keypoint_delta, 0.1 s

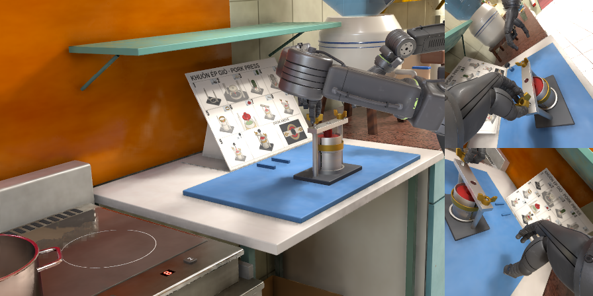R 414 347 1833, 0 100 0, -96 0 29, 56, tips 13 5 105, 20 74 105, 5 74 105, -8 34 55, -18 34 49. L 231 341 1635, 3 100 2, -33 3 -94, 13, tips 12 -26 105, 20 -52 106, 5 -52 105, -9 -36 47, -18 -35 43. Base. Camera 533, -1 24 97, 100 5 0

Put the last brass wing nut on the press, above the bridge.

R500500500504500499495500501t500500500i500500500m500500500r500500499l500500500 L500507500504499512495500487t501493498i499505499m500502499r500500500l501501501 B500500500
